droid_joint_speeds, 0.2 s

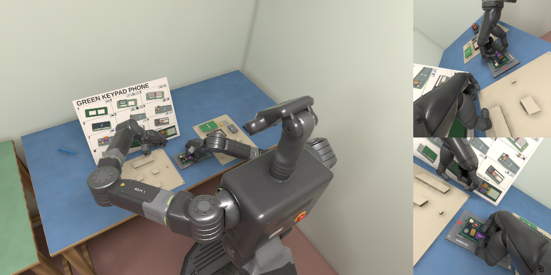R joints 33 13 -52 111 7 -90 60, 436 10 9, 0 17 -98, 100 -1 0, 5, tips 17 32 106, 18 62 108, 6 43 74, -10 40 66, -22 39 59. L joints 78 38 -89 73 114 -58 -61, 533 145 32, 0 0 -100, -9 100 0, 29, tips 16 -16 107, 16 -78 108, 6 -44 74, -10 -40 66, -22 -39 60. Torso joints 294. Base. Camera -212 437 1015, 53 -41 -74, -54 -84 9

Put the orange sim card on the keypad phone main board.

[-0.02, 0.01, -0.01, 0.04, -0.01, -0.02, 0.01, 0.94, 0.000, 0.000, 0.000, 0.000, 0.000, 0.000, 0.000, 0.000, 0.000, 0.000, 0.000, 0.000, 0.000, 0.000, 0.000, 0.00, 0.00, 0.00, 0.00, 0.00, 0.00, 0.00, 0.69, 0.000, 0.000, 0.000, 0.000, 0.000, 0.000, 0.000, 0.000, 0.000, 0.000, 0.000, 0.000, 0.000, 0.000, 0.000, 0.000, 0.000, 0.000, 0.00]
